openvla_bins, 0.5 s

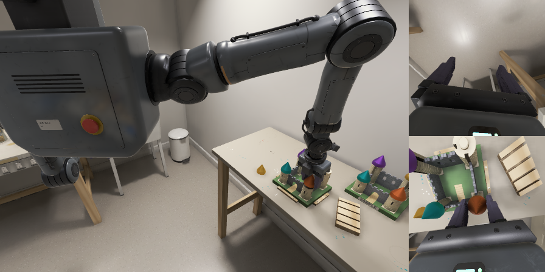R 421 175 757, 24 77 60, 52 42 -74, 42. L -597 115 1103, 3 86 51, -100 0 6, 94. Base. Camera 1515, -3 -86 -51

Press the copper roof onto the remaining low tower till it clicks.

128 133 132 128 128 128 89 128 128 128 128 128 128 255 128 128 128
